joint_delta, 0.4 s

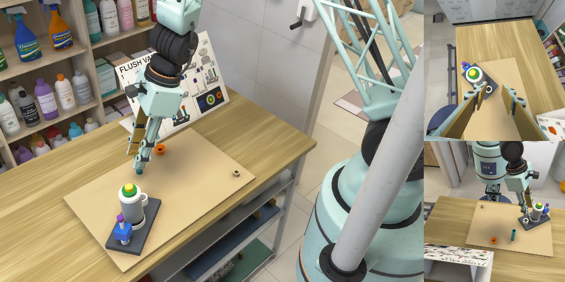R joints -20 34 136 98 17 32, 558 300 209, 10 34 -93, 95 -31 -1, 46. Torso joints 284. Camera -122 676 946, 53 -52 -67, -68 -74 3

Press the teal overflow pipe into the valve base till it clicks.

R569537466564498458500
